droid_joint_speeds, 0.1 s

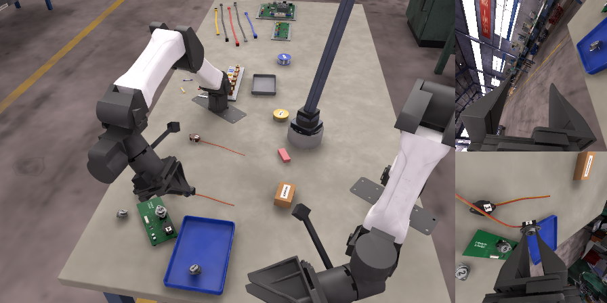R joints 23 46 56 77 58 -9, 414 -55 73, -20 49 -85, -49 70 52, 18. L joints -10 20 141 -67 50 102, 500 231 135, 86 -50 -6, -18 -19 -97, 75. Camera 728 402 676, -53 -52 -67, -70 72 -1

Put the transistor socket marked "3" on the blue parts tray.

[0.31, 0.19, -0.47, -0.03, 0.27, -0.75, 0.89, 0.00, 0.00, 0.00, 0.01, 0.00, 0.00, 0.00]
